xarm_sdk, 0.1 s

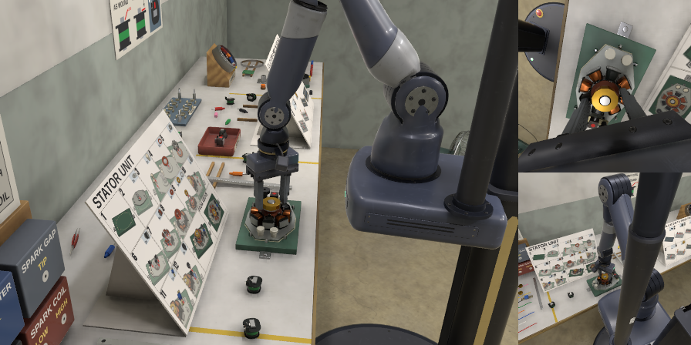R 345 59 873, 0 0 -100, 75 66 0, 54. Base. Camera 148 1086 1483, 19 -87 -46, -97 -22 2
arm.set_servo_cartesian([344.8, 58.6, 873.2, -179.9, 0.0, 131.4])
arm.set_gripper_position(419)
base.move(0.0, 0.0, 0.0)

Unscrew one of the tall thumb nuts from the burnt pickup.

arm.set_servo_cartesian([344.8, 58.7, 876.4, -179.9, 0.0, 131.2])
base.move(-0.1, 0.0, 0.0)
